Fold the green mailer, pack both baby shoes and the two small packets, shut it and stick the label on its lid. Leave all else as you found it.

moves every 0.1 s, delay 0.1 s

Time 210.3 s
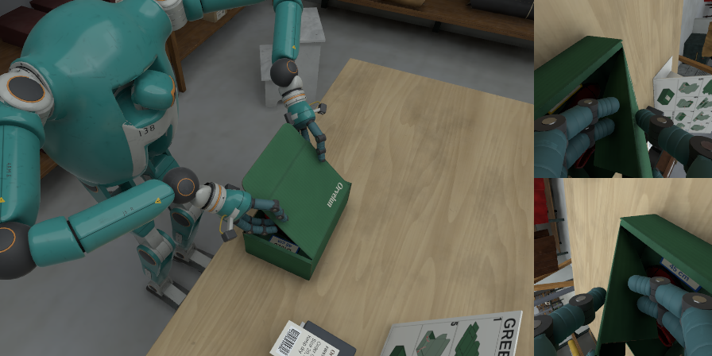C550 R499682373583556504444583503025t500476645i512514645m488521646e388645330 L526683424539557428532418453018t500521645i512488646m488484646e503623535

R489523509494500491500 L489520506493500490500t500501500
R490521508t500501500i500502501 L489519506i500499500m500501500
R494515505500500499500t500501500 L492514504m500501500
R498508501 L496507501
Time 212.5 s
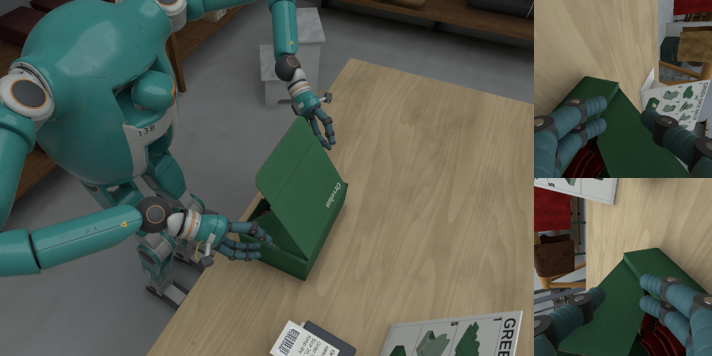C550 R492682359587549502451587499032t500475645i512524647m488524646e374641327 L535683437544549425525413458032t500525645i512477647m488476647e498625549

hold
R498492501504502510500t500498500i500502500m500502500 L515497495502504500500t500501500i500498500m500498500
R496485502509504520500t500490500i500510500m500511500 L531494490503507501500t500509500i500490500m500490500
R496480502510504525500t500482500i500518500m500519500 L537491488504509501500t500518500i500482500m500482500
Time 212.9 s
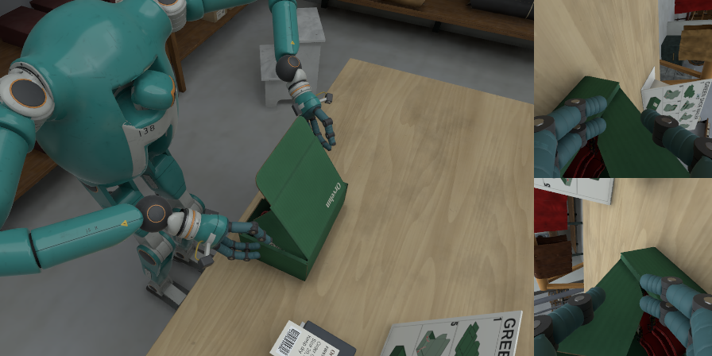C550 R491680359582557502443582504034t500474645i512525647m488525646e378631326 L539682436541550424523414455034t500526645i512476647m488475647e500620545

R495482503511504527500t500476500i500524500m500525500e523468501 L536494487504509501500t500524500i500475500m500476500
R494480504511505527500t500473500i500527500m500527500e527477504 L537491484504509501500t500520500i500480500m500480500
R493480505510506529500t500475500i500525500m500528500 L533495475505510501500i500487499
R494477505510507531500t500474499i500522500m500521500 L529498465506511501500
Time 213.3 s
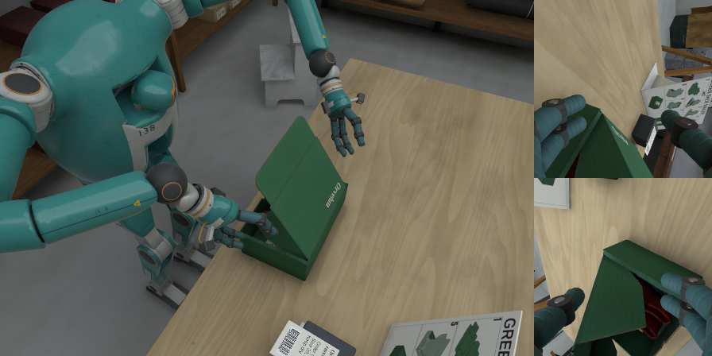C550 R488672360554584507416552518090t500446646i512553647m488553647e390620328 L555678430529555422518416448082t500550646i512451647m488451647e504604524

R494477506509509534500t500484499m500513500 L521504457506512501500
R494477506507509534500i500510499m500509499 L514505453505512501500e499518438
R493476507505509534500t500498500 L504506452505510501500e497528449
R494477508503509534500 L495507453505508501500e494531456
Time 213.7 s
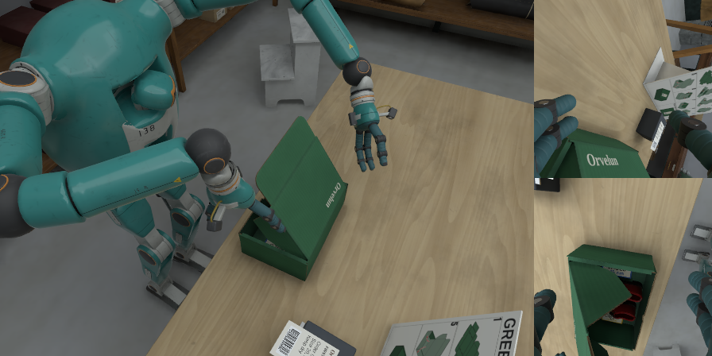C550 R484663363508599513406504533126t500426645i512572647m488573647e410613337 L563680411513562423510422439088t500553646i512448647m488448647e505610495

R501480517501508529500t500499500e550485536 L486504455503506500500e491523463
R509488528501507523500e548487539 L477509458502505501500
R517495537500504513500e539492537 L474509460501503500500
R523501542e531499532 L473511461501502500500
